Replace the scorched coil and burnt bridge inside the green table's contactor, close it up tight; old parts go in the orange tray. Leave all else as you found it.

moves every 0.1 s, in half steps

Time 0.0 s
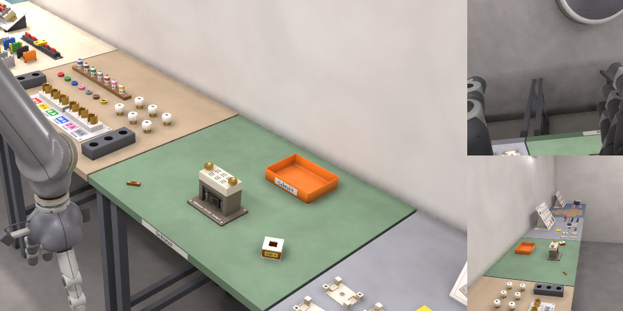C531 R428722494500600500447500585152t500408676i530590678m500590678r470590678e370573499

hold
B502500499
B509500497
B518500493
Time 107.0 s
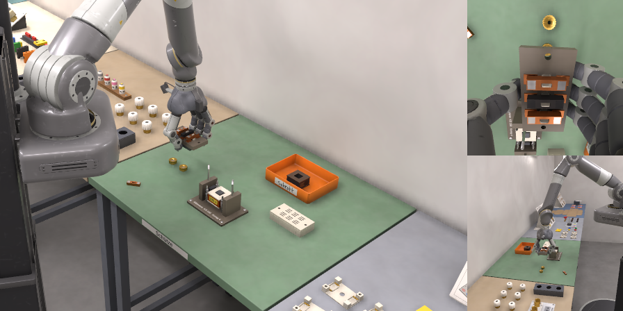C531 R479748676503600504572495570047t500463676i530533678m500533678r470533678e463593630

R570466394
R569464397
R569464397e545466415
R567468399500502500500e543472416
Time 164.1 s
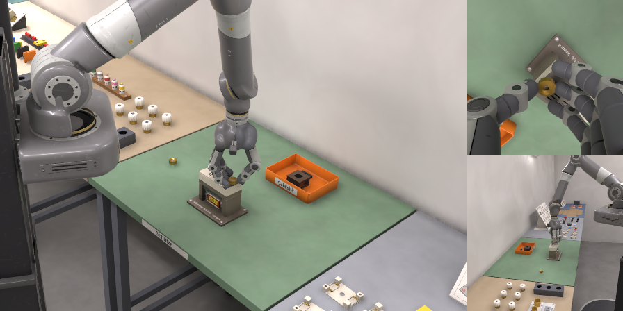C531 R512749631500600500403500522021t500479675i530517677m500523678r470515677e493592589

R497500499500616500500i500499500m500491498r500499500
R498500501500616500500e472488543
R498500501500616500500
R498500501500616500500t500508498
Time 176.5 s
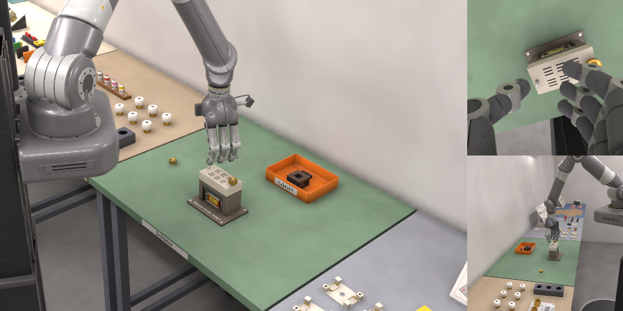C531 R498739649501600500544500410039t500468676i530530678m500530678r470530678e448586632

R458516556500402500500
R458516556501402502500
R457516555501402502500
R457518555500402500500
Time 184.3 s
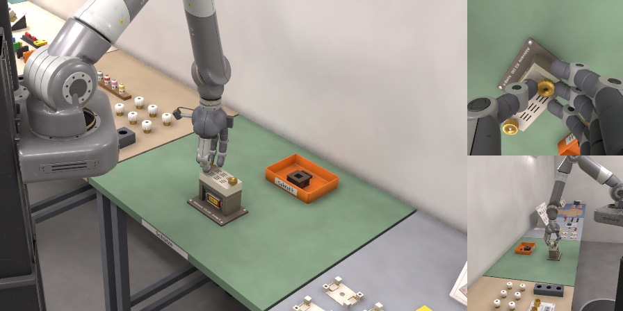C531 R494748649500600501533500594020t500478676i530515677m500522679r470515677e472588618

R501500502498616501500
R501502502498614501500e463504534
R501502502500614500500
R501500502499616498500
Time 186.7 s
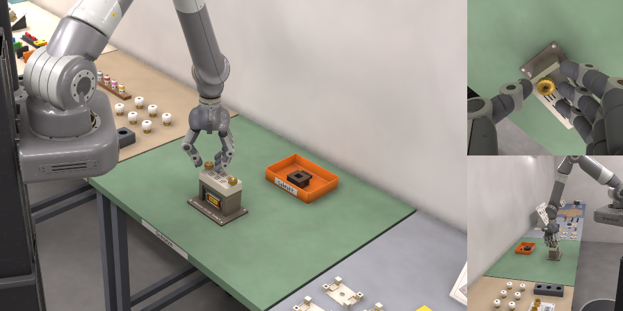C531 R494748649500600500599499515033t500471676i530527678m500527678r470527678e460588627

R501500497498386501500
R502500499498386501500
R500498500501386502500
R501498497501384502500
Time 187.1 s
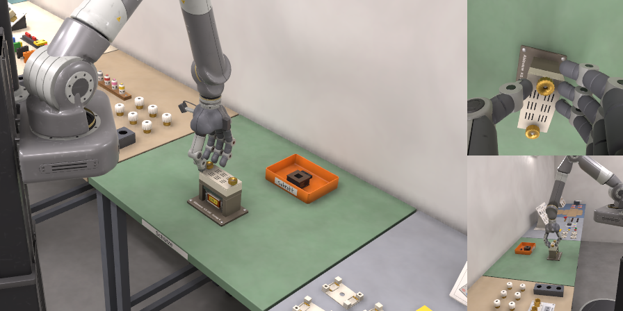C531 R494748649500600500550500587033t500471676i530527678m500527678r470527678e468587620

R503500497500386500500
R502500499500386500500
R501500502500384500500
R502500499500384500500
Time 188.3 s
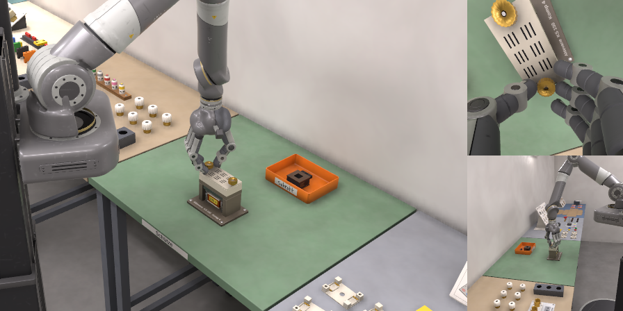C531 R494748649500600500403500476023t500477676i530518678m500524678r470519678e487592603

R500500500t500501500i500499500m500497499r500501500
Rt500504498i500499499m500494499r500500499
R499500498500522500500t500507497i500498499m500492499r500498499
R499500498500570500500t500508497r500497499
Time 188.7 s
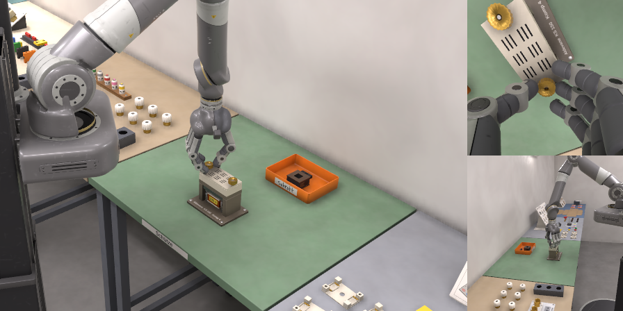C531 R494748649500600500401500490021t500479675i530516677m500523678r470518677e486592604

R499500498500604500500t500508497i500497499m500492498r500497499
R497500499500616500500
R497500499500616500500m500491498e465490535
R498500501500616500500
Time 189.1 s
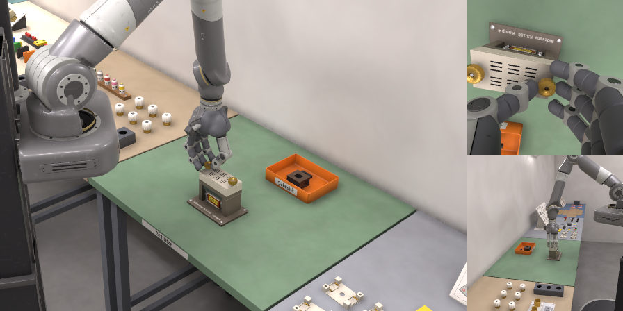C531 R494749649500600500429500571020t500479675i530514676m500523679r470516676e480589610

R498500501500616500500
R498500501500616500500
R500500500500614500500
R501500502500614500500
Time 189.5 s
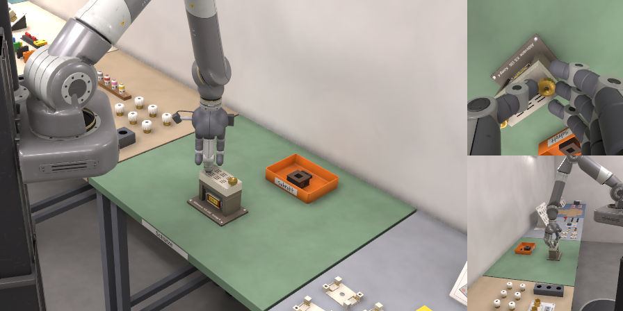C531 R494749649500600500511500599020t500479675i530514676m500523679r470516676e473588616

R499500503500616500500
R501500502500616500500
R501500502500616500500
R501500502500616500500
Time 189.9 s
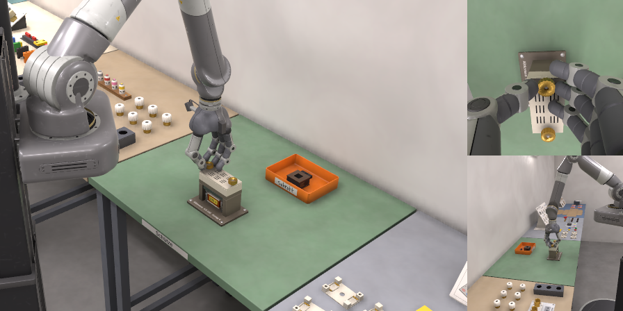C531 R493749649500600500585500553020t500479675i530514676m500523679r470516676e467588622

R501500502500614500500
R501500502498614501500
R503500501498616501500
R503500501500616500500e456510534
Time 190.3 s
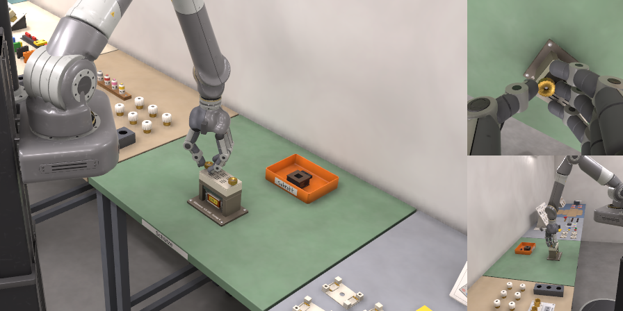C531 R493749649500600500594500467020t500479675i530514676m500523679r470516676e459589629

R502500499500614500500
R502500499500616500500
R502502499499616498500
R502500499499614498500
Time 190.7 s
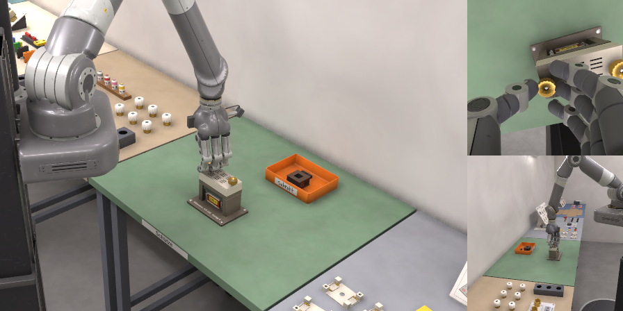C531 R494749650500600500533500406020t500479675i530514676m500523679r470516676e449592637

R502500499500614500500t500505499m500495499
R501500497500616500500t500501500m500499500
R501500497500570500500t500498500i500502500m500501500r500502500
R500498500500476500500t500497500i500503500m500503500r500503500
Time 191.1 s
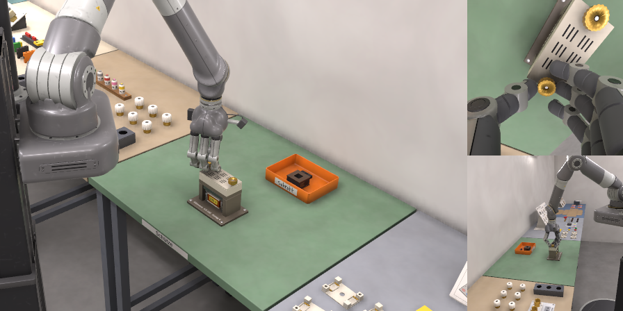C531 R494749650500600500473500404024t500477676i530515676m500524679r470517676e440597643

R499496498500408500500t500496499i500505500m500504499r500505500
R499496498500384500500t500494500i500509501m500505500r500507501
R497498499500382500500i500509501m500502499r500507501
R498498501500384500500i500507501
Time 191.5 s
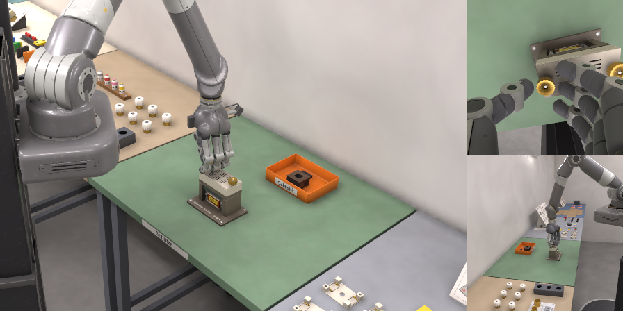C531 R494748649500600500556500417033t500472676i530524677m500528679r470524677e449592636

R500498500500384500500i500504501r500504501
R499498498500384500500
R499500498501386502500
R500500500501386502500i500501500
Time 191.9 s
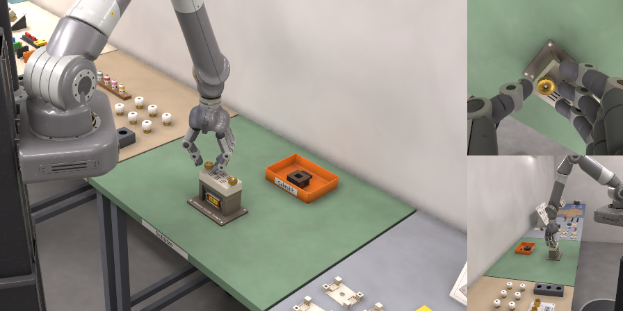C531 R494748649500600500600500493033t500471676i530526678m500528678r470527678e458589629

R501500497500386500500m500499500
R499498498500386500500
R499498498500384500500
R502500499500384500500
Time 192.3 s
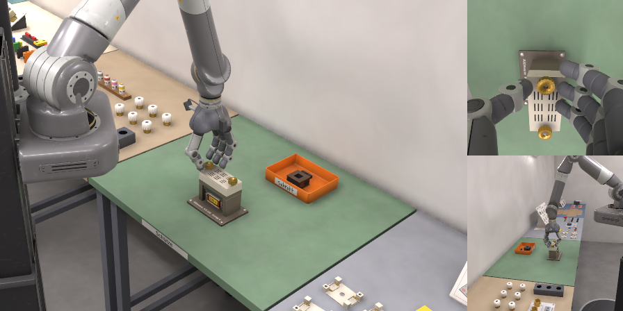C531 R494748649500600500568500574032t500471676i530527678m500527678r470527678e466587622

R502500499500386500500
R502500499500386500500
R499500498500386500500
R502500499500384500500
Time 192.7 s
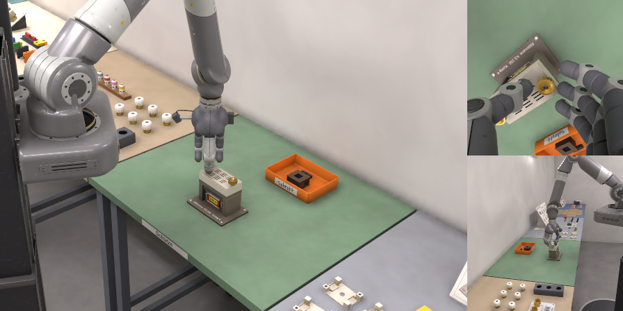C531 R494748649500600500485500599032t500471676i530527678m500527678r470527678e473588616

R502500499500384500500
R502500499500386500500
R500500500498386501500t500501500r500499500
R501502502500386500500t500504499i500498500m500498500r500498500e528510478
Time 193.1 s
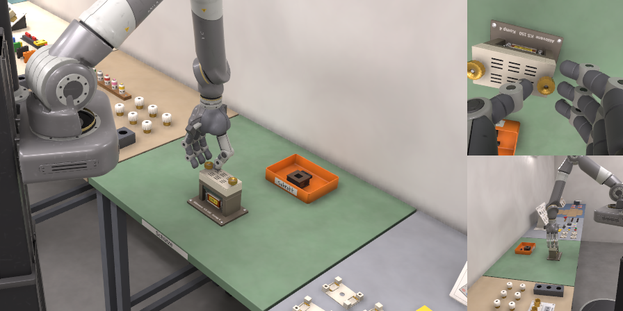C531 R494748649500600500413500550032t500472676i530527678m500527678r470526678e480589609

R500504500500384500500t500506500i500494500m500493500r500494500
R500504500500384500500t500501500i500500501m500499500r500499500
R500504500500408500500t500503499i500498499m500498499r500498499
R502502499500456500500t500506498i500497499m500497499r500497499
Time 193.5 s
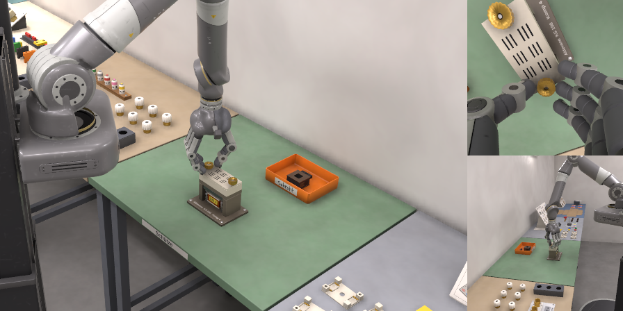C531 R494749649500600500403500477025t500476675i530524678m500524678r470523677e486592604

Rt500508498i500496499m500495499r500496499
R498500501500500500500i500497499
Rt500506498i500497499m500494498r500497499
R500500500500524500500r500497500
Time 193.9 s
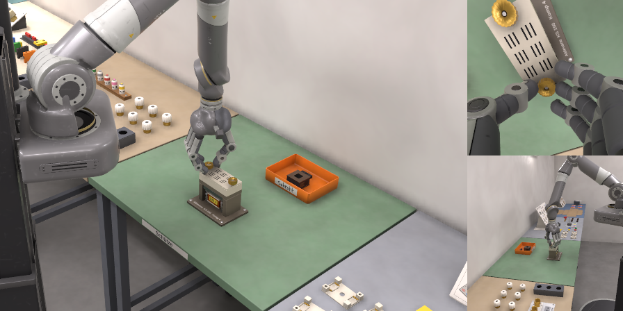C531 R494749649500600500402500478021t500479674i530520677m500523678r470519677e487592604

R500500500500570500500i500498500
R499500498500604500500m500494499
R497500499500614500500t500506499m500493499
R497500499500616500500i500499500
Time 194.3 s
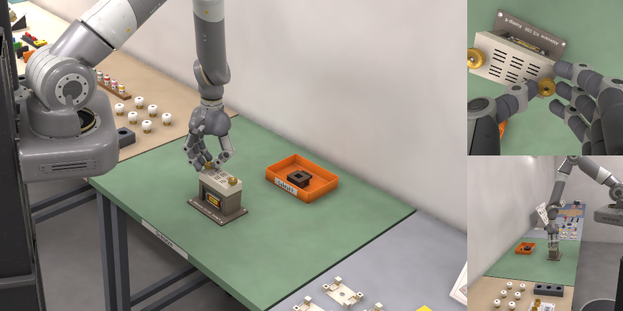C531 R494749649500600500415500553021t500479675i530518677m500523678r470517677e482590609

R498500501500616500500
R498500501500616500500t500507498i500499500m500493498r500499500
R498500501500616500500i500499500m500492498
R498500501500616500500r500498500
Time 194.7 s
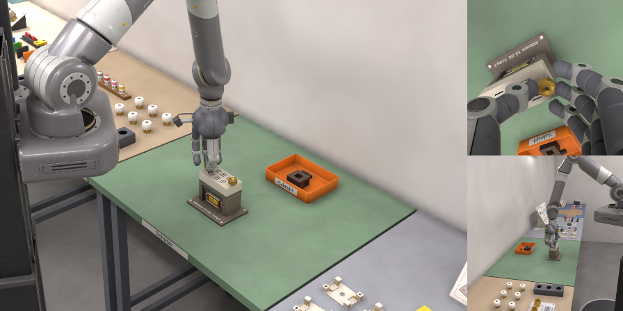C531 R494749649500600500489500599021t500479675i530517677m500523678r470517677e475588615

R501500502500616500500t500508498i500499500
R501500502500614500500
R501502502500614500500i500499500e462500532
R501502502500616500500
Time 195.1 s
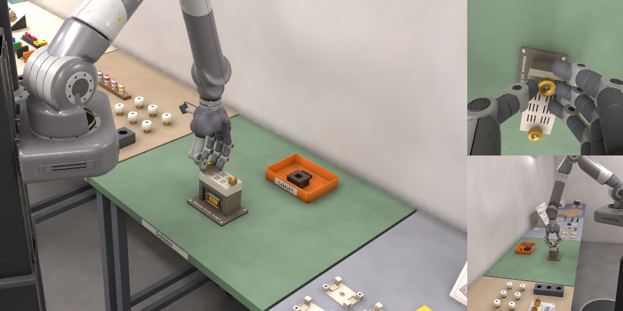C531 R493749649500600500571500571020t500479675i530517676m500523678r470515677e468588621

R501500502500616500500
R501502502500614500500
R503502501500616500500
R503500501498616501500
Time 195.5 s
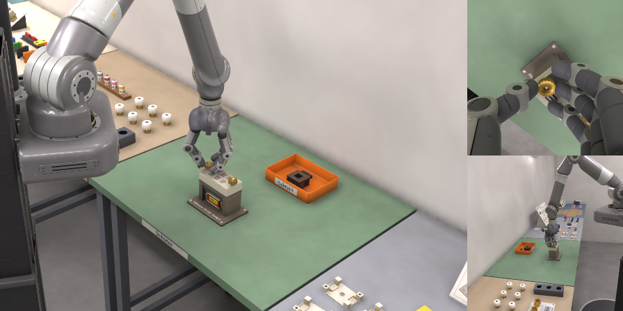C531 R493749649500600500599500489020t500479675i530516676m500523679r470515677e460589627

R503502501498614501500
R502502499499614498500
R502500499499616498500
R502502499500616500500
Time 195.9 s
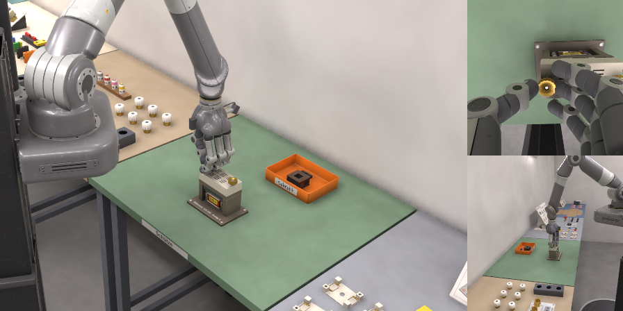C531 R494749650500600500553500415020t500479675i530516676m500523679r470515677e451591635

R502502499500616500500
R501502497500614500500t500504499m500495499
R501502497500614500500t500501500m500499500
R501500497498570501500t500498500i500502500m500501500r500502500
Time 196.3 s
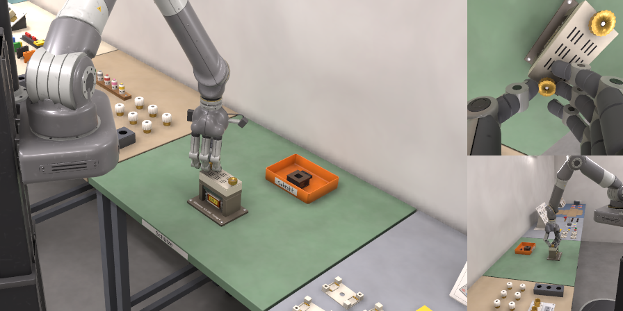C531 R494749650500600500472500404022t500479676i530516676m500524679r470515677e441596642

R499498498498476501500t500497500i500503500m500503500r500503500
R499498498500408500500t500496500i500505500m500504500r500505500
R499496498500386500500t500494500i500506501m500505500r500508501
R497496499500382500500i500506501m500501499r500508501
